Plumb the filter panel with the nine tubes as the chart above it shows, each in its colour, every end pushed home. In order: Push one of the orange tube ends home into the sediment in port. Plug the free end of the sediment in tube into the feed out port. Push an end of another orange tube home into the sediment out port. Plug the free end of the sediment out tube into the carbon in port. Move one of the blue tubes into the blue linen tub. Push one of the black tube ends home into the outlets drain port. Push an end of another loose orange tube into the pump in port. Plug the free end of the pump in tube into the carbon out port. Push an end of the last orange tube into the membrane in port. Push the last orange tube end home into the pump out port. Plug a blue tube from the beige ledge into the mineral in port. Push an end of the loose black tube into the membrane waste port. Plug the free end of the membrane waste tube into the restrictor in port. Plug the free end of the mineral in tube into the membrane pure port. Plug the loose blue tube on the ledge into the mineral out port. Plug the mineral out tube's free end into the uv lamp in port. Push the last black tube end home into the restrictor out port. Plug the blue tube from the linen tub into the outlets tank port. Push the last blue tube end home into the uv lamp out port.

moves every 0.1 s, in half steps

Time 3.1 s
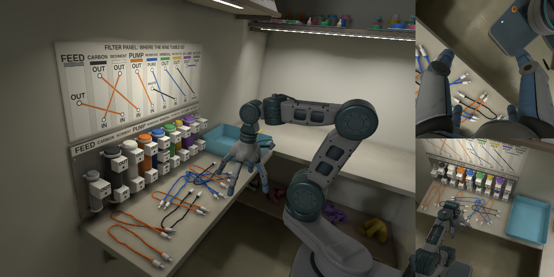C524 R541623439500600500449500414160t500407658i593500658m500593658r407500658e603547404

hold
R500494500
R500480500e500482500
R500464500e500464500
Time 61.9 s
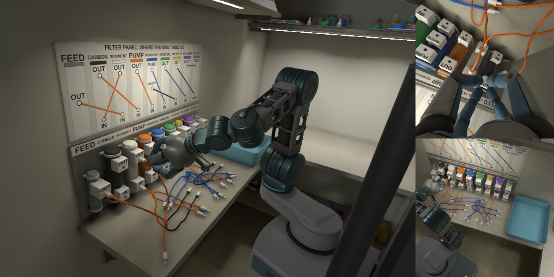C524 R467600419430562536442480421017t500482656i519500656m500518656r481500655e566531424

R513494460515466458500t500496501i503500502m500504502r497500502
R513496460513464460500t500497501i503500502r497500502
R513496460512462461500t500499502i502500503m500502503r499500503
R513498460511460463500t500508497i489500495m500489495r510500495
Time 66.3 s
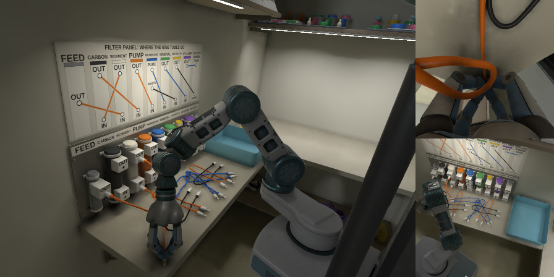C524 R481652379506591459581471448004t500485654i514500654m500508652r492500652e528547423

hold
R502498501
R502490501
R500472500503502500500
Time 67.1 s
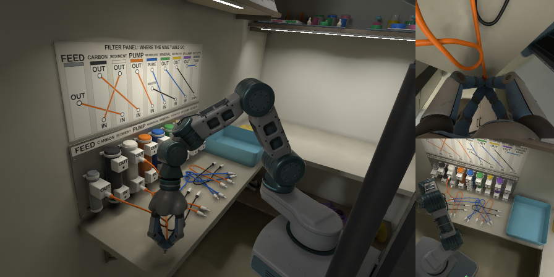C524 R482642380499594467572477434004t500485654i514500654m500508653r492500652e536541422

R505478509521542509500t500527481i460500465m500465468r534500469
R507480511520546510500t500530478i456500460m500461463r538500464
R509480512519548512500
R506478512514550511500r537500464
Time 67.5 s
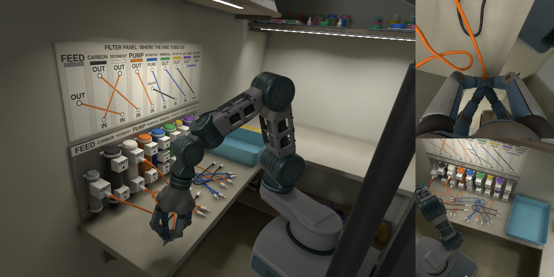C524 R483638383483597483546493411004t500485654i514500655m500508652r492500652e548536420

R503474515508554509500i457500459
R499466524499564507500
R497460530489574504500
R494454534482580501500
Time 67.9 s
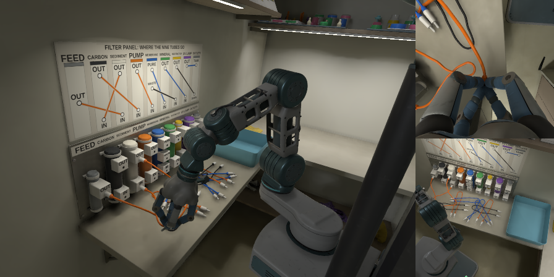C524 R482630389472596491498490401004t500485654i514500655m500508652r492500652e557533421

R492450537477582500500
R486448537477582500500
R481448538480582500500
R462454542487580500500
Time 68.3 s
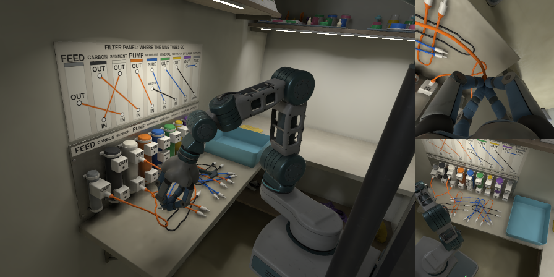C524 R479619397467594495443476422004t500485654i514500655m500508652r492500652e563532425

R440464547493578502500
R419480559500574503500e440514479
R408498566506566505500
R417526562507554508500
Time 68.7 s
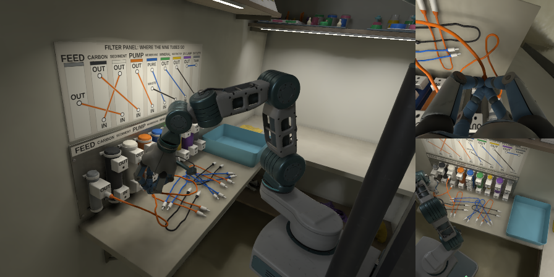C524 R462616410467594512412474460004t500485654i514500655m500508652r492500652e552534421

R429552549507540508500
R450578535505524506500
R466592524505510504500
R474578518
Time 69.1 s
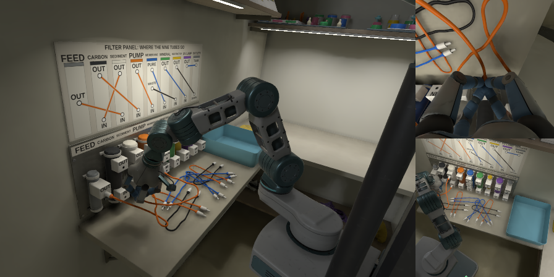C524 R452632418467592521407473474004t500485654i514500655m500508652r492500652e537540417

R475550516
R479522514
R484508511t500528480i458500463m500464466r535500467
R489500504t500524484i464500471m500469474r530500475
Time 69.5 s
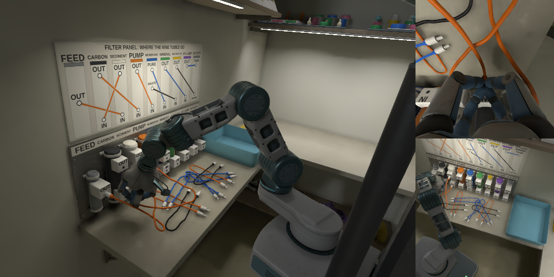C524 R447636420466592520408472473004t500485654i514500655m500508652r492500652e532543417

R493500502t500521487i468500476m500473479r526500480
hold
Rm500472478
Rt500517490i473500482m500478484r521500485
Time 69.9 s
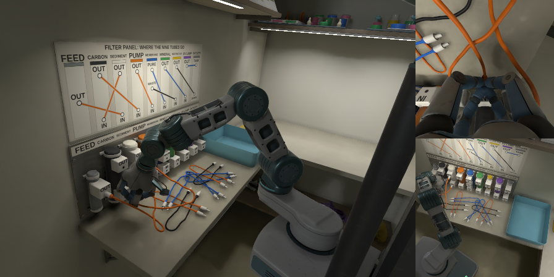C524 R447636420466592520408472473005t500485654i514500655m500508653r492500652e531543417

Rt500512493i479500487m500484489r515500490
Rt500514492i477500485m500481487r518500488
Rt500513493i479500487m500484489r515500490
hold
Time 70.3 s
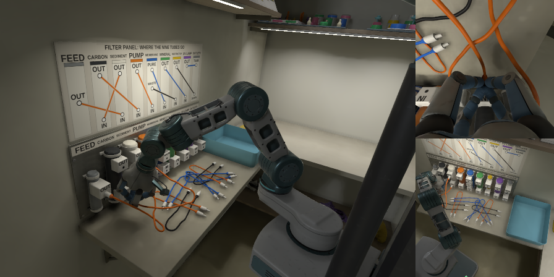C524 R447636420466592520408472473005t500485655i514500655m500509653r491500652e531543417

hold
R499498502m500483489
R495496504498498499500
R492496504
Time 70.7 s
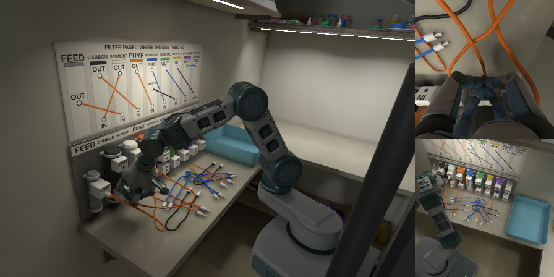C524 R446636421466592520408472472006t500484655i514500655m500509653r491500652e531543417

R489496507500498497500
R489496507500498497500
R488498509
R491498508
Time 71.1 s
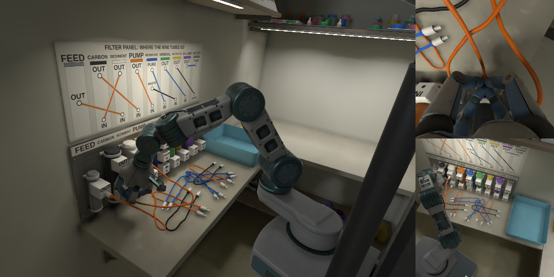C524 R444635422468593519408474471005t500485655i514500655m500509653r491500652e529544418

R492500507
Rt500516491i474500483m500478485r521500486
Rt500520488i469500477m500474480r525500481
Rt500523485i465500472m500469475r529500476
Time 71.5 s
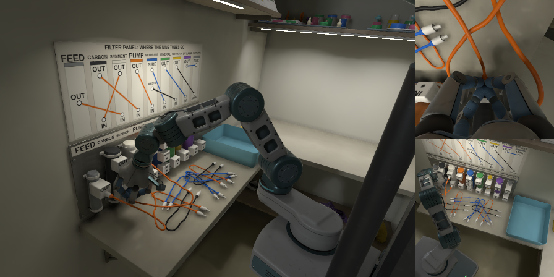C524 R444635422468593519408474471005t500485655i514500655m500509653r492500652e529545418

Rt500526482i461500467m500466470r533500471
Rt500529479i458500461m500463465r536500466
Rt500530477i456500458m500461462r538500463
R496500505500500503500
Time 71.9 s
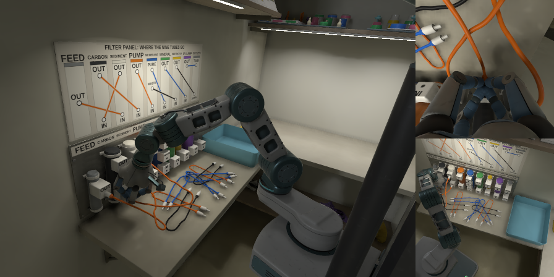C524 R444635422468593519408474471004t500485654i514500655m500508653r492500652e529545418

R496500505506500512500r537500464
R496500505514502524500
R496500505518502529500
R495498506518502532500
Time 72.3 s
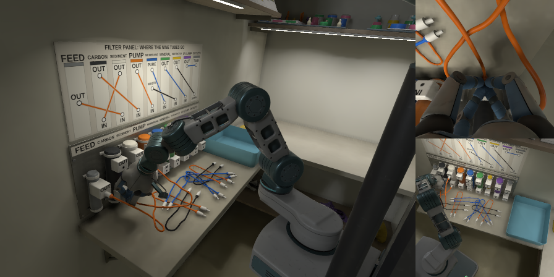C524 R443636422454585527413463468004t500485654i514500655m500508653r492500652e532543416

R498498503518500532500
R496496505518500532500
R495498506518502532500
R494496508518502532500
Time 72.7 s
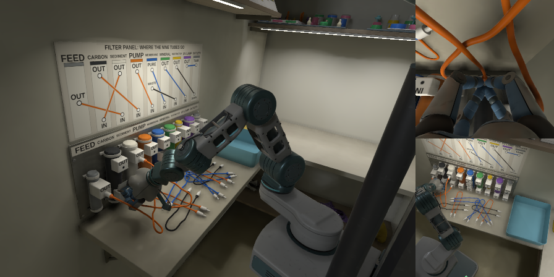C524 R444636422438569536422450463004t500485654i514500655m500508653r492500652e534544411

R493498509518502532500
R493498509518502532500
R493498509520502533500
R491498511520500533500
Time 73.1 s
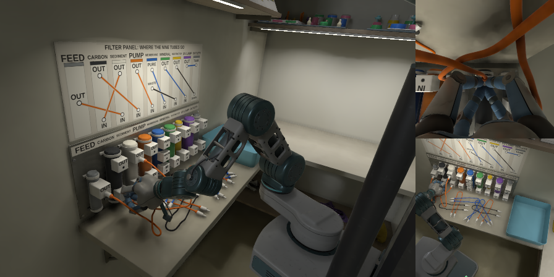C524 R444636422425550544433440456005t500484654i515500655m500508653r492500652e532549403

R483496515513500523500
R476492522504500508500
R473492525498502499500
R472492526497502498500
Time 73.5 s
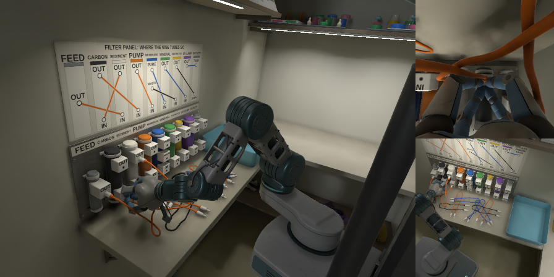C524 R443635422424549544435439455005t500484654i515500655m500508653r492500652e531550401

R474494523496502495500
R481494521495502494500
R485496519498502496500
R486496517
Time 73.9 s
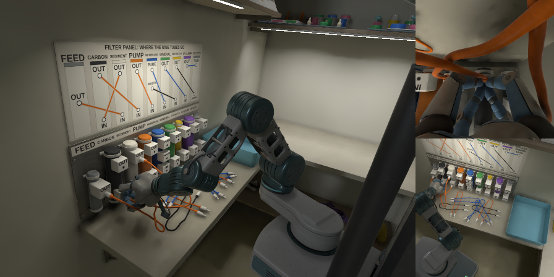C524 R442635423427554542432441457004t500484654i515500655m500508652r492500652e531548405

hold
hold
hold
hold
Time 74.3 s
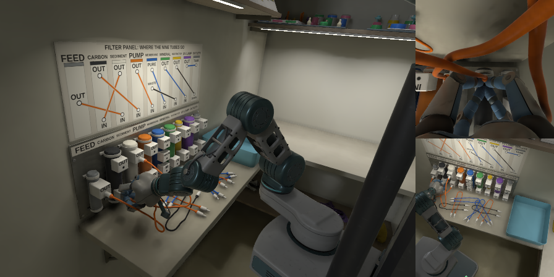C524 R442635423427554542432441457004t500484654i515500655m500508652r492500652e531548405

hold
hold
hold
hold
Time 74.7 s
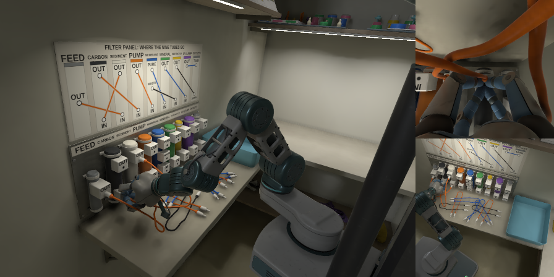C524 R442635423427554542432441457004t500484654i515500655m500508652r492500652e531548405

hold
hold
hold
hold
